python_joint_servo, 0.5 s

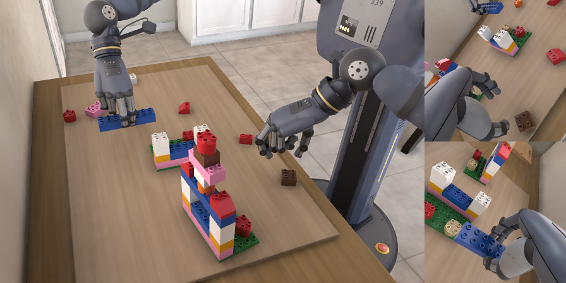R joints 90 38 -97 63 124 -61 -58, 645 -199 102, 0 0 -100, 29 96 0, 25, tips 15 26 124, 23 66 125, 6 66 125, -10 40 58, -21 40 53. L joints 62 50 -66 130 57 -73 36, 440 98 102, -1 0 -100, -77 64 1, 44, tips 15 -17 124, 23 -76 125, 6 -76 125, -10 -40 66, -21 -39 59. Torso joints 631. Base. Camera 902 474 576, -47 -63 -62, -81 59 1
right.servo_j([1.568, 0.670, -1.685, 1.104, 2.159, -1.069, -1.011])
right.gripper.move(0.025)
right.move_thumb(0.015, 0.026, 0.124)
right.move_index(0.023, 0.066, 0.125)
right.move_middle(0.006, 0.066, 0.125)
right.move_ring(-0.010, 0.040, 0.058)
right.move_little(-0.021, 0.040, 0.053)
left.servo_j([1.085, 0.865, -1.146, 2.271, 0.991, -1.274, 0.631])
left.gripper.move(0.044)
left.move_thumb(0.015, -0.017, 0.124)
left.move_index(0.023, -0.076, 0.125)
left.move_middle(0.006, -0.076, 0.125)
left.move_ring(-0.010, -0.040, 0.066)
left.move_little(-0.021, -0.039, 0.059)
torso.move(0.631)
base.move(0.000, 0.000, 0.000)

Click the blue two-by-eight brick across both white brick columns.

right.servo_j([1.709, 0.675, -1.761, 1.488, 2.036, -0.915, -0.596])
right.gripper.move(0.011)
right.move_thumb(0.019, 0.063, 0.109)
right.move_index(0.021, 0.046, 0.118)
right.move_middle(0.005, 0.049, 0.117)
right.move_ring(-0.011, 0.041, 0.057)
right.move_little(-0.022, 0.042, 0.051)
left.servo_j([1.087, 0.864, -1.145, 2.270, 0.993, -1.276, 0.631])
left.move_thumb(0.015, -0.018, 0.124)
left.move_index(0.023, -0.077, 0.125)
torso.move(0.630)
